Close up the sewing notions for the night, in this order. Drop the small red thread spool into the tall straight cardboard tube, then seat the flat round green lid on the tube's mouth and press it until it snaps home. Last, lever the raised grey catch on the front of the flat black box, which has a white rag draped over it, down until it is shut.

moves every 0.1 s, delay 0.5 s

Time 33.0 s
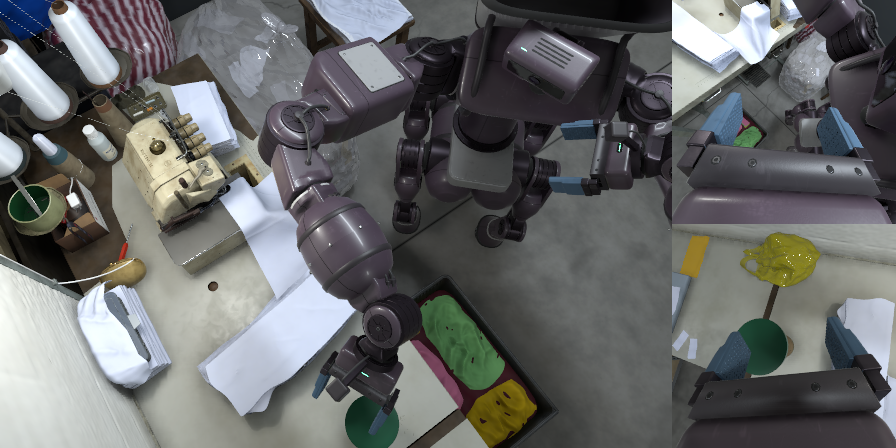C568 R497717259459567438417501556094e477682365 L593691356422556530532493595094e683725312

R454508521495518502500e489505513
R454510520496518503500e492503510
R455509520496519503500
R457511519496519502500
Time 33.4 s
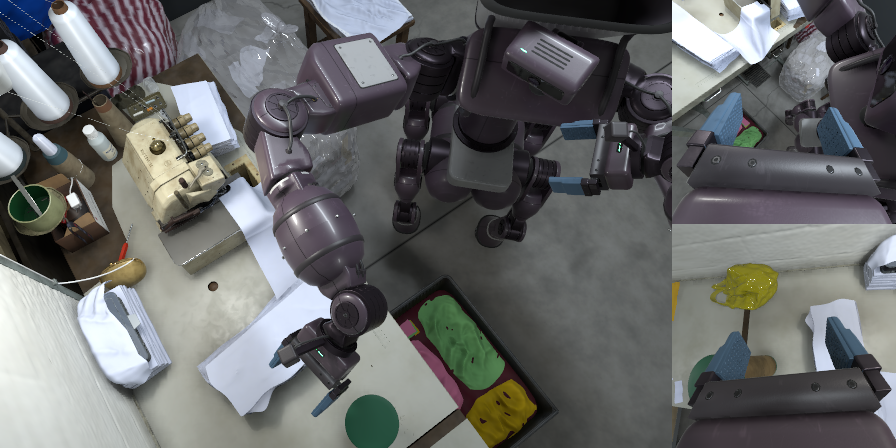C568 R477719268441562447435503576094e470684372 L593691356422556530532494595094e683725311

R456514518496517502500
R454516519496515502500
R453518520497513502500e492508510
R452522519497511501500e493507508
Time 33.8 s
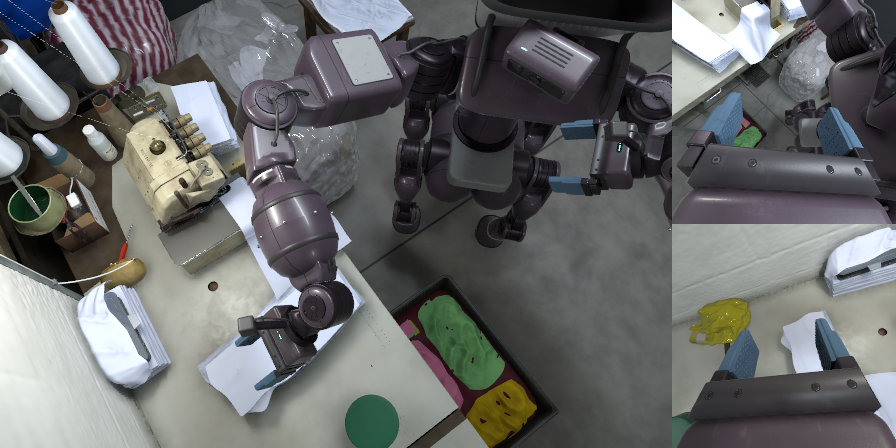C568 R456723278425555463461508592071e466686377 L593691356422556530532493595094e683725312

R453525518498510501500
R453527518498510501500
R454527518497510502500
R455528517497510502500
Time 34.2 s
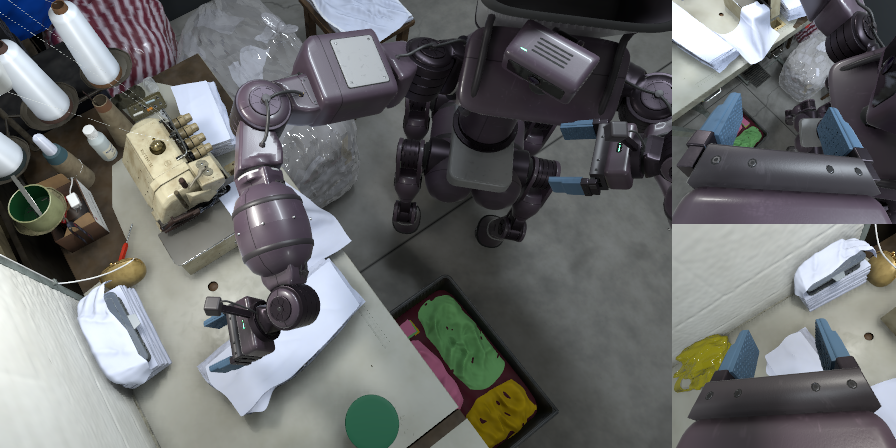C568 R439729285418552476479511597071e463690381 L593691356422556530532494595094e683725312

R456529516498509501500
R458530515498509501500
R463527514498508501500e502511492
R469522512498507501500e502512491
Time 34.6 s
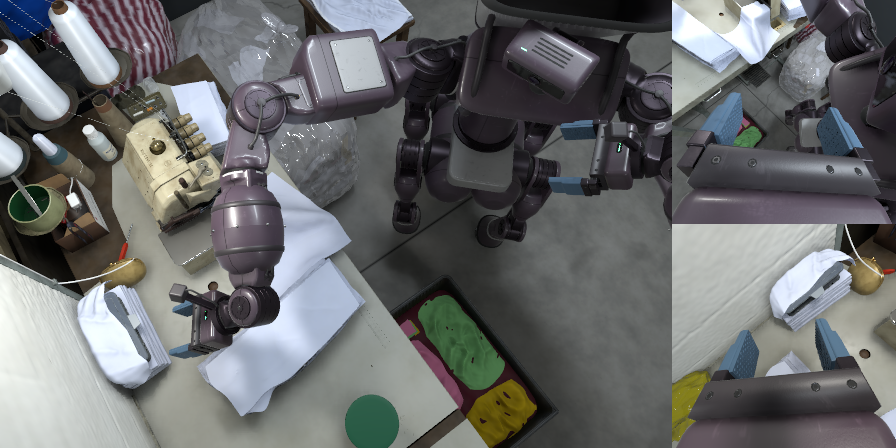C568 R417741293414550488495516599071e460695383 L593691356422556530532494595094e683725312

R477515509498506501500e502510493
R483512507499504500500
R490507503
R496503501500501500500
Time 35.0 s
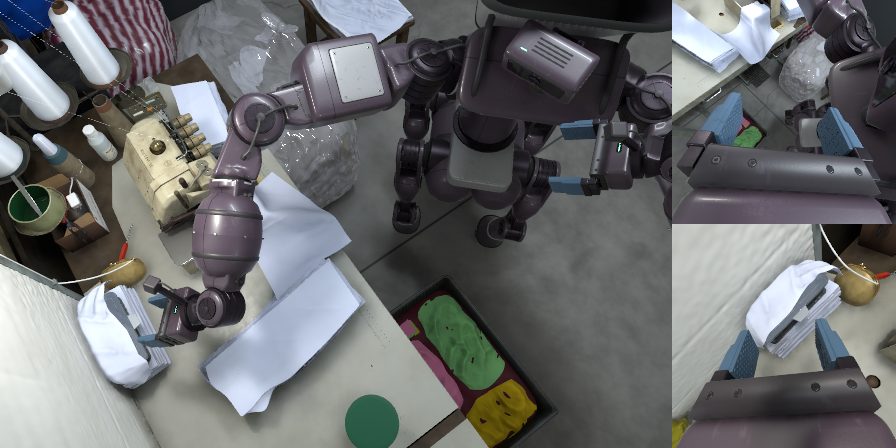C568 R400753300412548497507518598071e460701381 L593691356423556530532493595094e683725312

hold
hold
hold
R498505496500498500500
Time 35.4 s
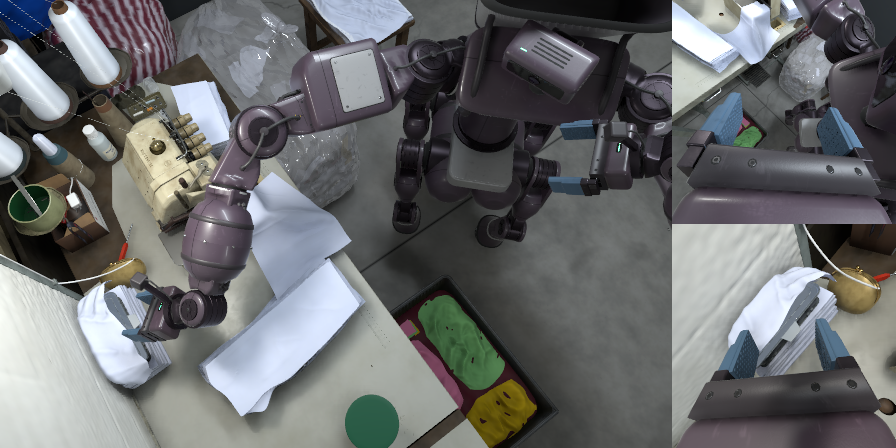C568 R393757302412548501512520597071e460704379 L593691356423556530532493595094e683725312

R496510492500497501500
R495513490500497501500
R495512490500497500500
R495508492
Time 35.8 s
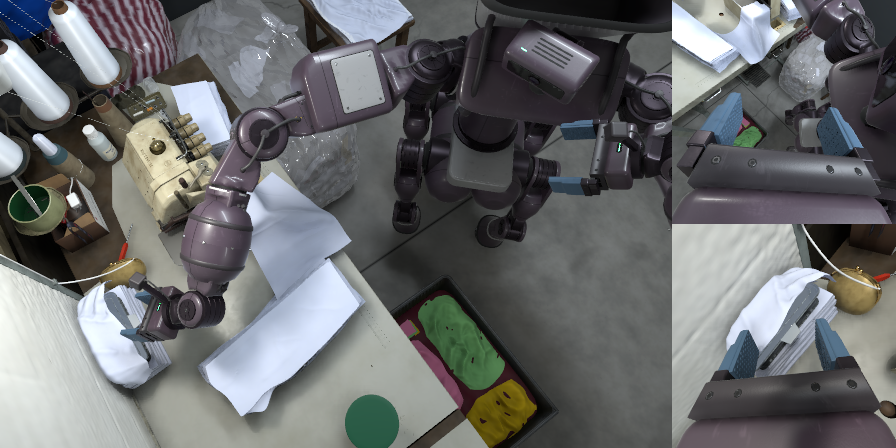C568 R393758302412548501512520597071e461705378 L593691356422556530532493595094e683725312

R495506494
R496504496500499500500
hold
hold
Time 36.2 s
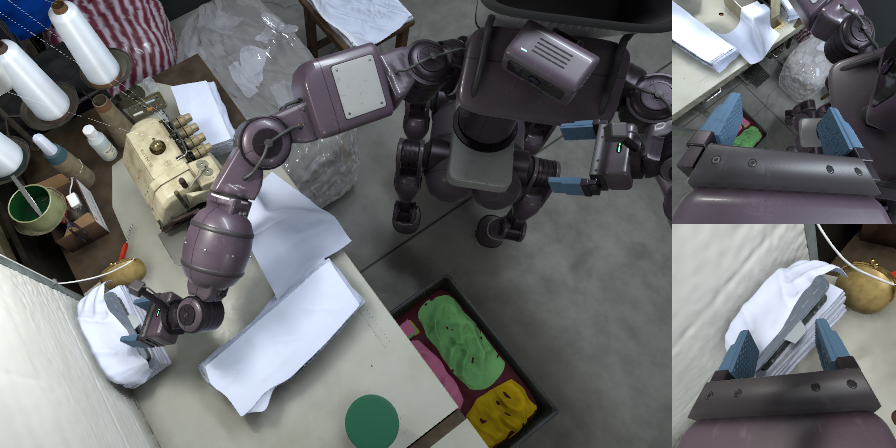C568 R391763298412547497508520598071e462709375 L593691356423556530532493595094e683725312

hold
hold
hold
R499500499
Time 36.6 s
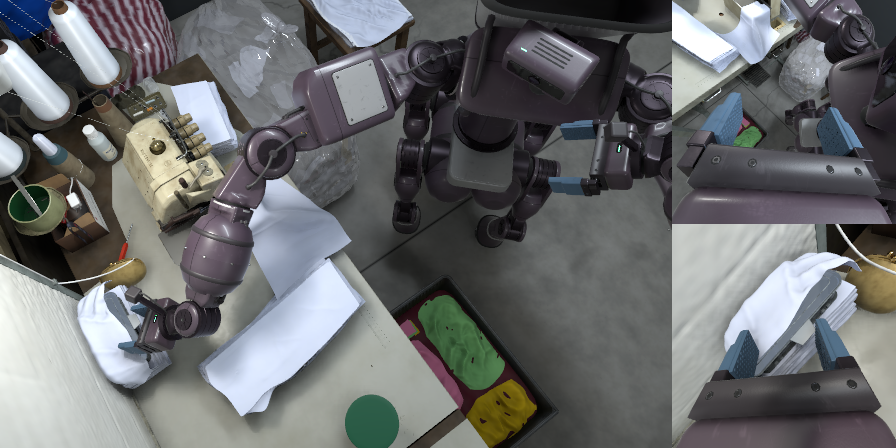C568 R390764297412548497507520598071e464711372 L593691356423556530532493595094e683725312

R497499498
R496499497
R496500496
R495500496
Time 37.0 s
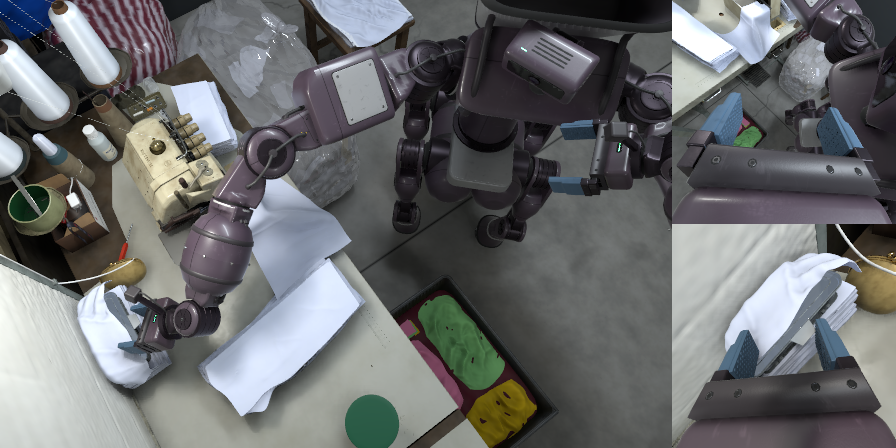C568 R390764297412548497507520598071e463711372 L593691356422556530532493595094e683725312

R495500497
R495500497
R496500496
R496500496
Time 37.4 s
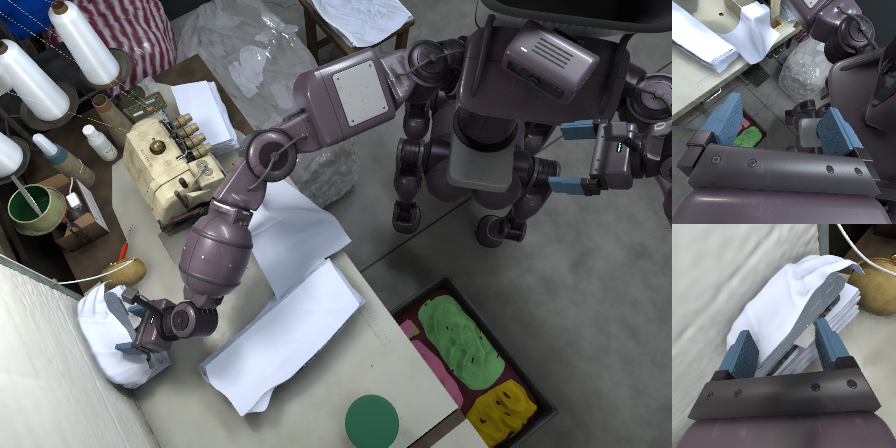C568 R388764295412548497507520598071e465712371 L593691356422556530532493595094e683725312

R496500498
R497500498
R498500498
R497500498
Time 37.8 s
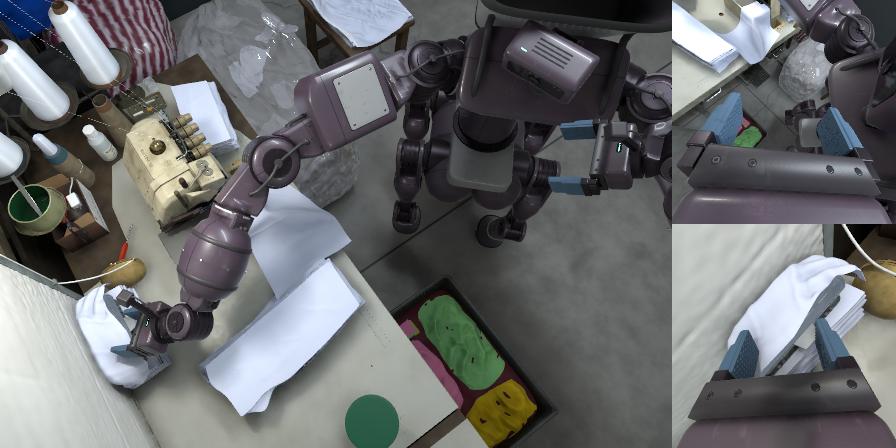C568 R386764294412548497507520598071e466714368 L593691356422556530532493595094e683725312

R496500498 L500500500
R497500498
R498500498
R497501498
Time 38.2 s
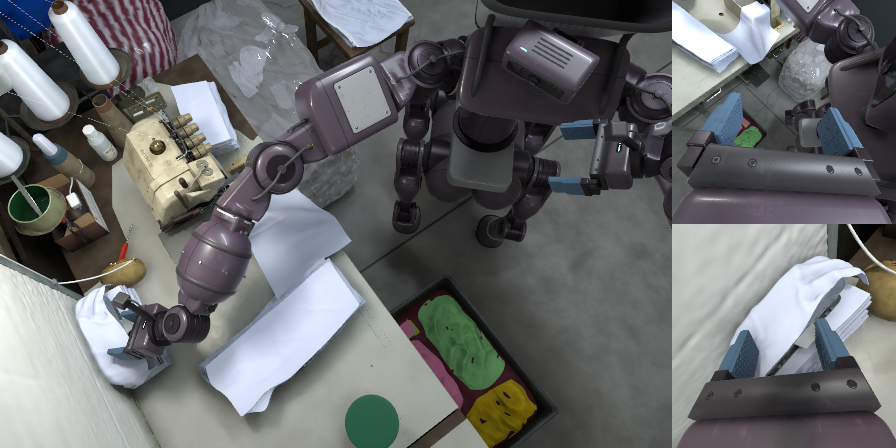C568 R385764293412548497507520598071e467716367 L593691356422556530532493595094e683725312

R496501497
R496501497
R497500498499500501500
R497500498500500503500
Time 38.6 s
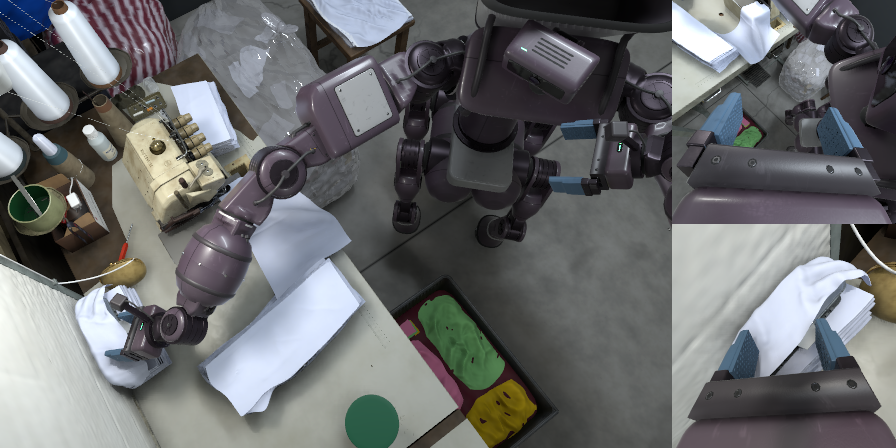C568 R384763292412548497507520598071e469718365 L593691356422556530532494595094e683725312

R498502498501499506500
R500504498502498509500
R500505499501496511500
R499504499499495513500
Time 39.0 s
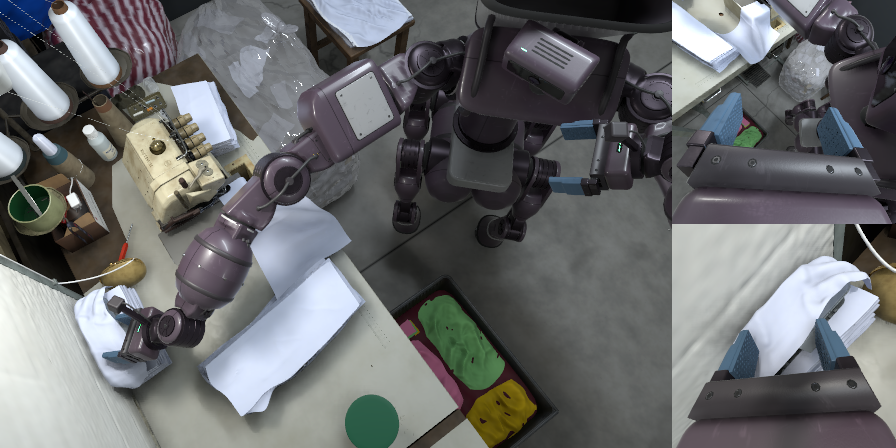C568 R383764292412547497507520598071e471720363 L593691356422556530532493595094e683725312

R499503499497494512500
R499500500501501496500
hold
hold
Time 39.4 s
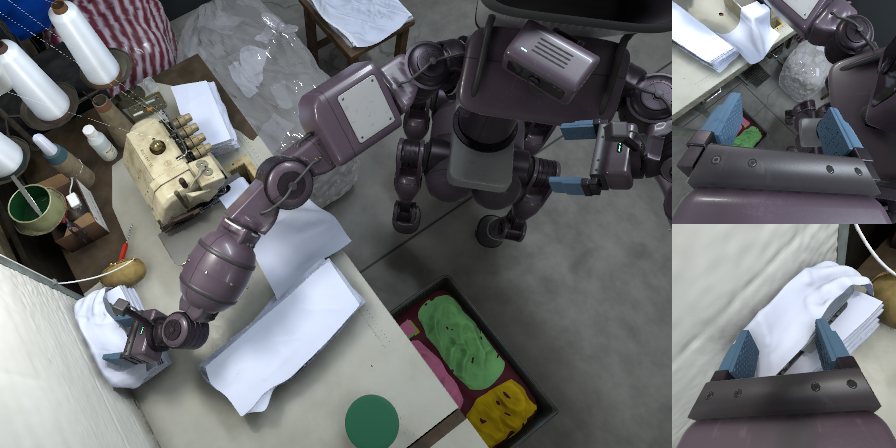C568 R382765291406535494501519598072e471722363 L593691356422556530532493595094e683725312

R499501500
hold
hold
R499501499498497505500
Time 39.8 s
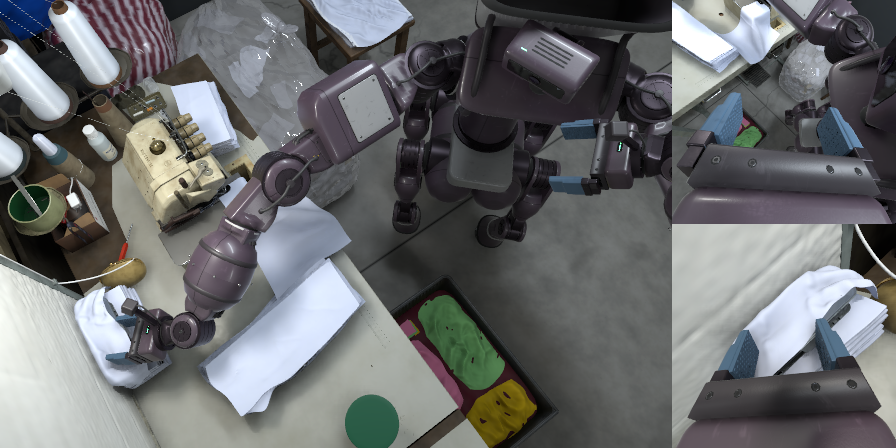C568 R382765291407536495502518598071e471721363 L593691356422556530532493595094e683725312

R499501499496495509500
R498501499495494511500
R497501498495494510500
R496501497496494510500
R495501497496495509500
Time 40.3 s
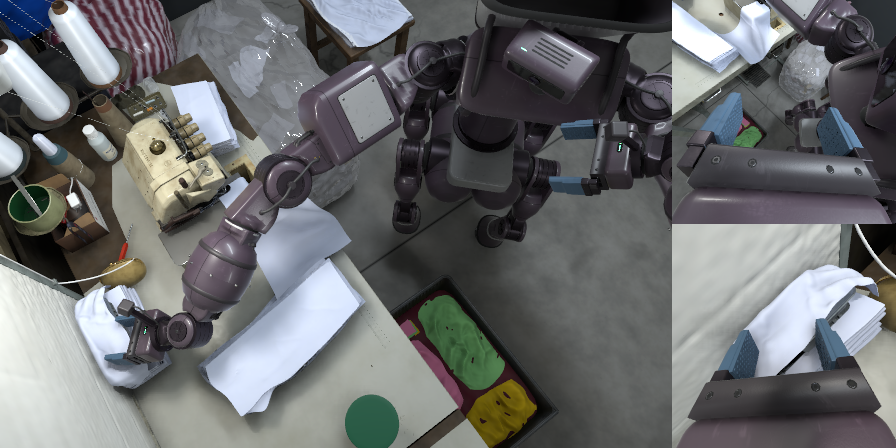C568 R382765291407535494501519598072e470721363 L593691356422556530532493595094e683725312

hold
R493501497498497502500
hold
hold
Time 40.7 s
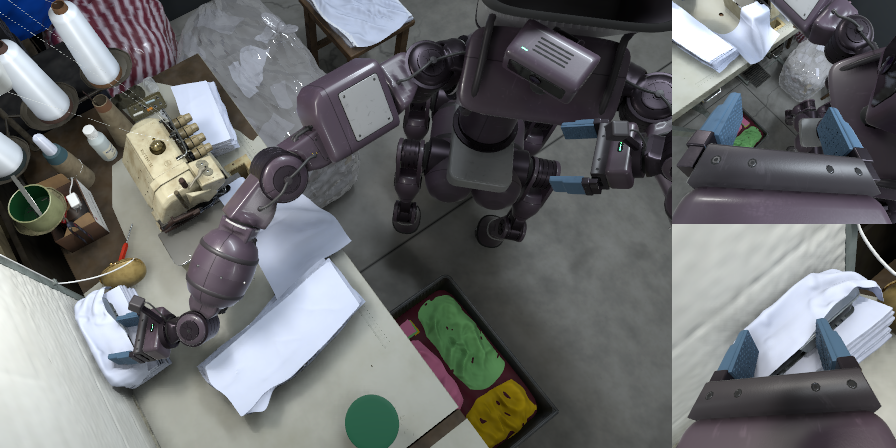C568 R383765291403521486492524597072e468720366 L593691356422556530532494595094e683725312

hold
R497496500499497500500
R501489503500497499522
R507481509501498496500
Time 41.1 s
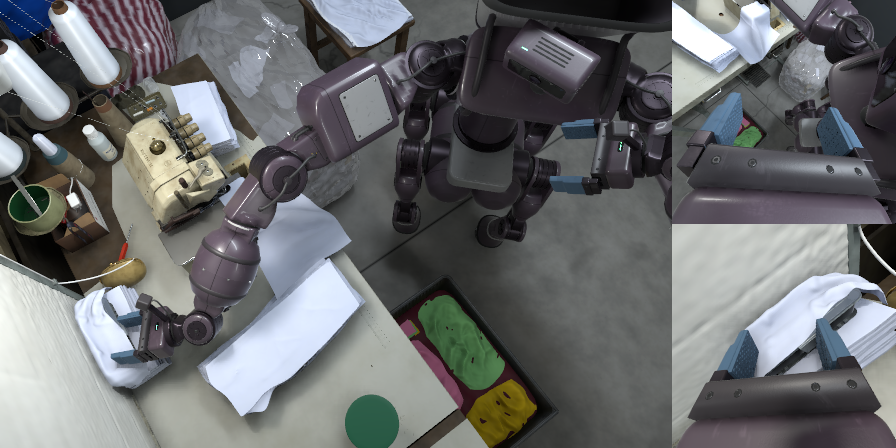C568 R384765291402515485489525596072e468721366 L593691356422556530532494595094e683725312

R514476514504498494500
R516478516508494493500
R515484516512491493500
R514487516513490494500
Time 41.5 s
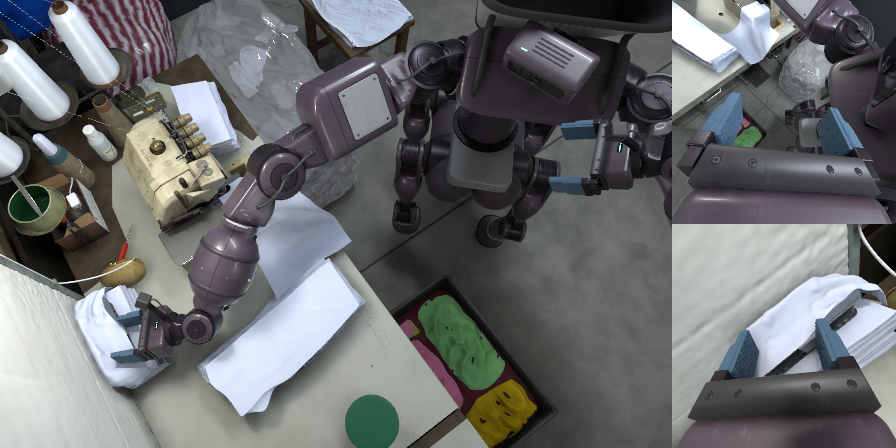C568 R384764292403517483488525596071e466717368 L593691356423556530532493595094e683725312

R514487515512490495500
R512488514510491495500
R510491511508493496500
R508494508506495497500
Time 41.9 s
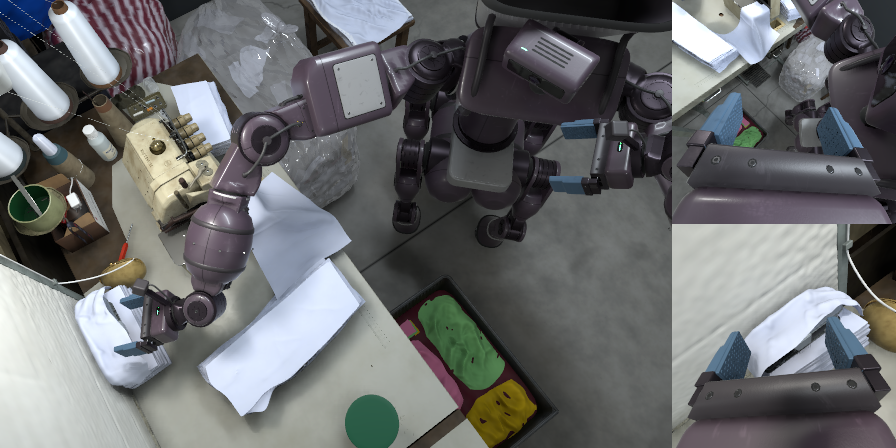C568 R390755298406527479483516597094e459704382 L593691356422556530532493595094e683725312

R505495505504497498500
R502497503
hold
hold
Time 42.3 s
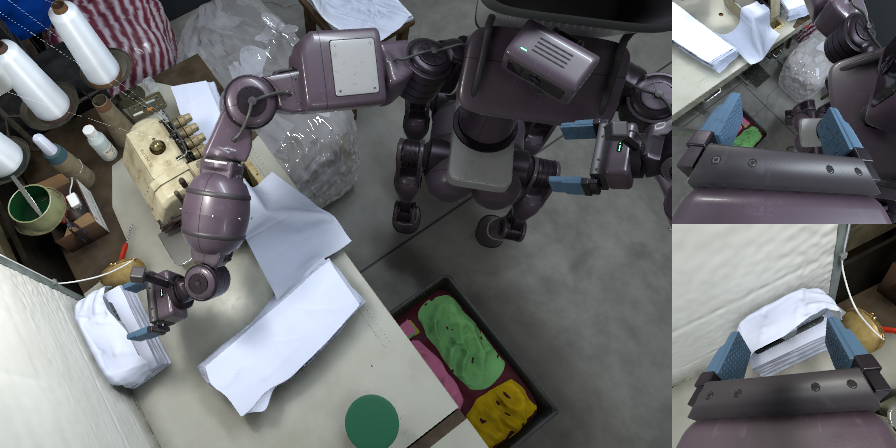C568 R395750304411537472471504596094e455698394 L593691356422556530532493595094e683725312

hold
hold
hold
hold
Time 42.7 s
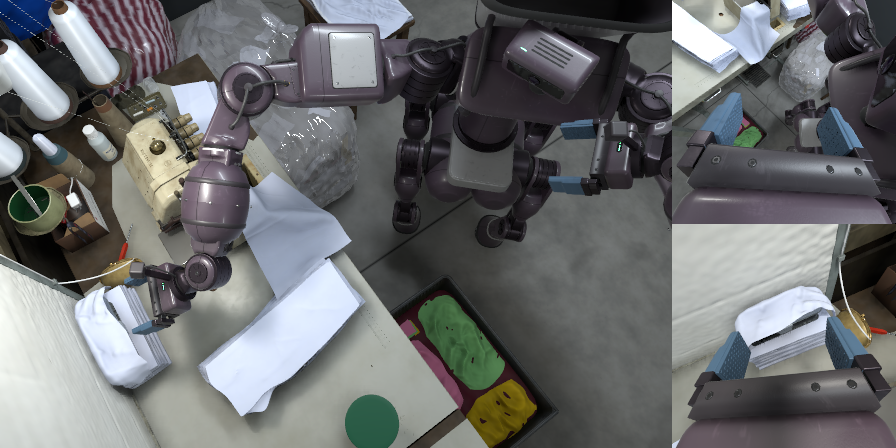C568 R397749305413539471469501595094e454697397 L593691356423556530532493595094e683725312

R500499500
hold
hold
hold
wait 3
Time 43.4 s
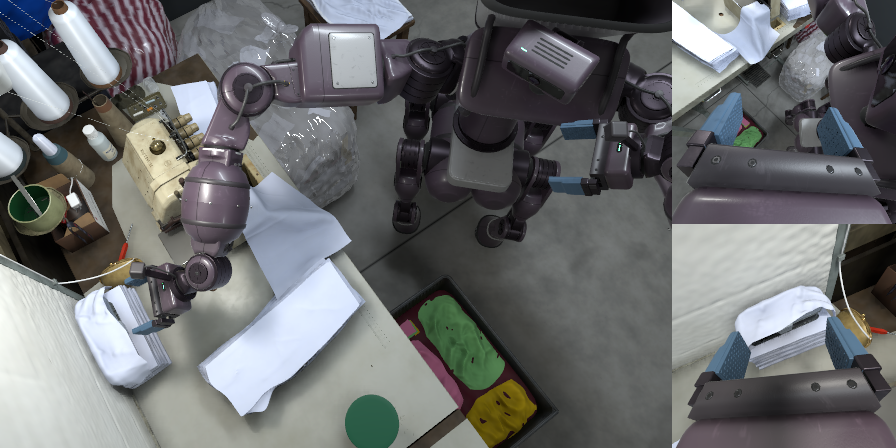C568 R397748305413539471469501595094e454697397 L593691356422556530532493595094e683725312

hold
hold
hold
hold
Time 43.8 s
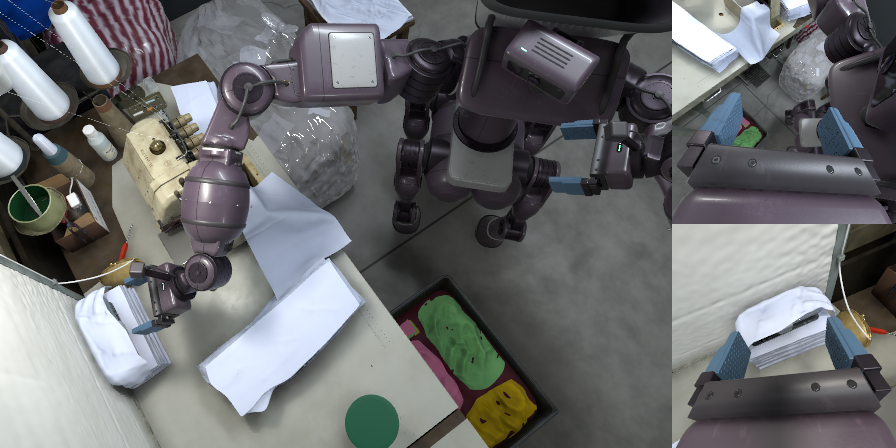C568 R397748305413539471469501595094e454697397 L593691356422556530532493595094e683725312

hold
hold
hold
hold
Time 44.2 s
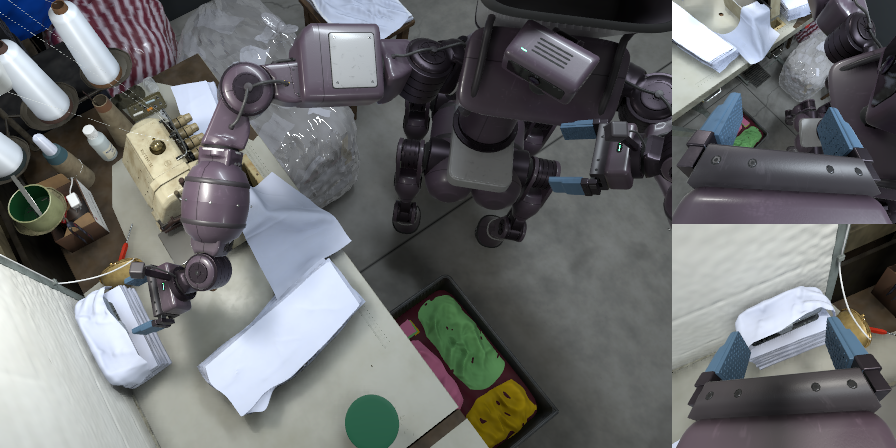C568 R397748305413539471469501595094e454697397 L593691356422556530532493595094e683725312

done
